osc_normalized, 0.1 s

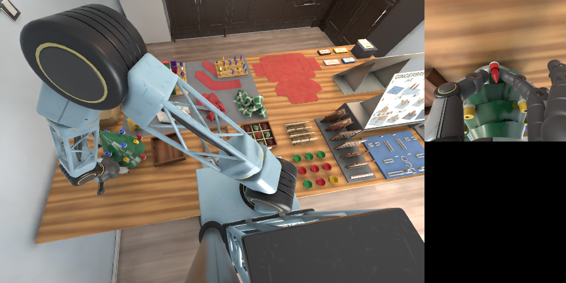R 285 642 872, 27 8 -96, 14 98 12, 24, tips 0 -24 176, 30 102 173, 0 23 178, -30 102 173. Base. Camera 1 195 1655, 43 -7 -90, -16 -99 0

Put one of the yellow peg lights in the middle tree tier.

[-0.019, -0.016, 0.128, 0.000, 0.000, 0.000, 0.59, 0.000, 0.000, 0.000, 0.000, 0.012, -0.010, 0.000, 0.000, 0.000, 0.000, 0.016, -0.013, 0.000, 0.000, 0.000]
